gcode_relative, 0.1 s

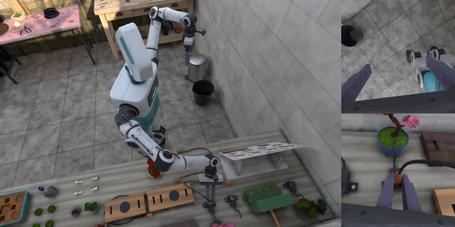R 582 -477 56, 15 -70 -70, -97 -22 1, 17. L 308 315 441, 0 0 -100, 0 -100 0, 128. Base. Camera 464 -700 1273, -17 54 -83, 97 23 -6

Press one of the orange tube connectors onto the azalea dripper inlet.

T1 G91 G1 X-0.7 Y-0.8 Z-3.5 A0.3 B0.3 C0.0 S0.1
